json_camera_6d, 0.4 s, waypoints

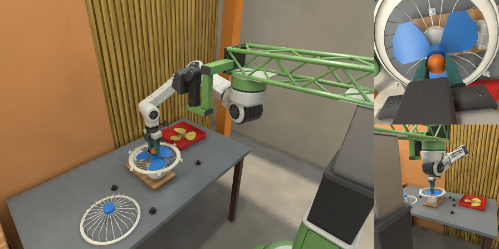R -177 137 1171, 1 88 48, -74 -31 59, 36. Base. Camera 873, -1 -88 -48
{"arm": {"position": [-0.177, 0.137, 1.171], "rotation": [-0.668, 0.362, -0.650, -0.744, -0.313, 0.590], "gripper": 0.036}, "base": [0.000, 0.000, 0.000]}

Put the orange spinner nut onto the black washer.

{"arm": {"position": [-0.177, 0.137, 1.172], "rotation": [-0.668, 0.362, -0.650, -0.744, -0.312, 0.591], "gripper": 0.047}, "base": [0.000, 0.000, 0.000]}
